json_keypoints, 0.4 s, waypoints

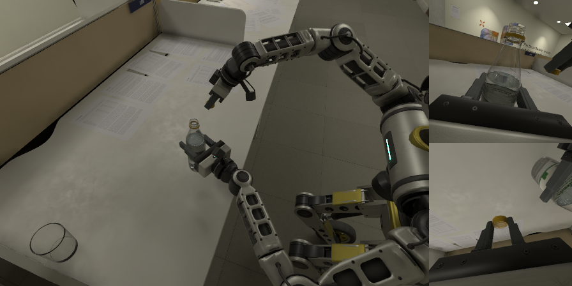R 635 -55 951, 48 -2 -87, 3 100 0, 30. L 648 85 902, 90 -43 7, -43 -90 0, 57. Camera 420 523 1442, 21 -63 -75, -94 -34 1
{"right": {"points": [576.4, -53.7, 1056.1, 633.7, -80.7, 951.1, 635.4, -30.3, 951.1]}, "left": {"points": [539.6, 137.2, 893.8, 630.9, 50.6, 902.0, 664.3, 120.3, 901.7]}}

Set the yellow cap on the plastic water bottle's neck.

{"right": {"points": [521.9, -51.3, 1129.3, 576.5, -78.6, 1024.3, 582.1, -41.1, 1024.3]}, "left": {"points": [497.2, 75.6, 896.9, 572.2, -24.4, 905.7, 615.0, 33.7, 905.3]}}
